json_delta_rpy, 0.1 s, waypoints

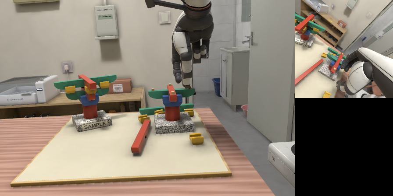R 509 45 187, 0 -1 -100, 1 -100 1, 46, tips 21 32 177, 34 100 178, 9 100 178, -14 57 94, -30 55 85. Base. Camera 611 768 324, 1 -97 -25, -100 1 -6

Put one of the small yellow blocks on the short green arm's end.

{"arm": {"position": {"x": -19.2, "y": 51.7, "z": -68.6}, "rotation": {"roll": 0.6, "pitch": -0.1, "yaw": -1.5}, "thumb": {"thumb_x": 0.1, "thumb_y": -0.8, "thumb_z": 0.1}, "index": {"index_x": 0.0, "index_y": 0.2, "index_z": 0.0}, "middle": {"middle_x": 0.0, "middle_y": 1.4, "middle_z": 0.1}, "ring": {"ring_x": 0.0, "ring_y": 0.1, "ring_z": 0.0}, "little": {"little_x": -0.4, "little_y": 0.9, "little_z": -1.4}}, "base": {"forward": -0.4, "left": 0.0, "turn_left": 0.0}}
